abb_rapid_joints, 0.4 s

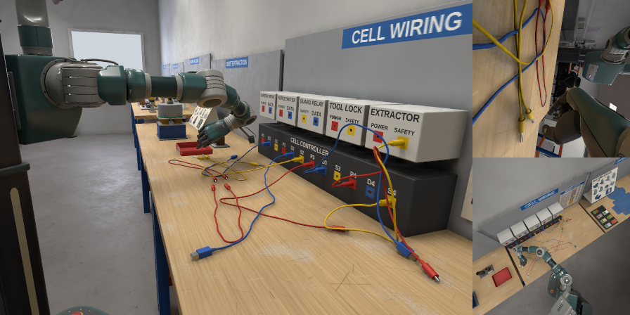R joints 90 38 -118 48 -19 103 -9, 559 -190 59, 10 78 -61, -99 13 0, 11, tips 15 29 125, 15 66 126, 6 44 74, -10 41 66, -21 39 60. Torso joints 612. Base. Camera -483 -871 339, 86 43 -25, 45 -89 1
MoveAbsJ [89.7,37.7,-118.3,48.0,-19.5,102.9,-8.6], vmax, fine, tool0;
g_MoveTo 10.9;
Set_thumb [15.0,28.8,124.7];
Set_index [14.9,65.6,125.9];
Set_middle [6.1,43.8,74.1];
Set_ring [-9.8,40.6,65.9];
Set_little [-21.1,39.5,59.7];
Set_torso [612.2];
Set_base [0.0,0.0,0.0];

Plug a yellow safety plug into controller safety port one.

MoveAbsJ [84.2,34.1,-117.5,42.6,-20.5,102.6,-12.5], vmax, fine, tool0;
g_MoveTo 11.2;
Set_thumb [15.6,28.3,124.7];
Set_index [15.0,65.6,125.7];
Set_middle [6.0,43.9,74.2];
Set_ring [-9.9,40.7,65.6];
Set_little [-21.3,39.5,59.4];
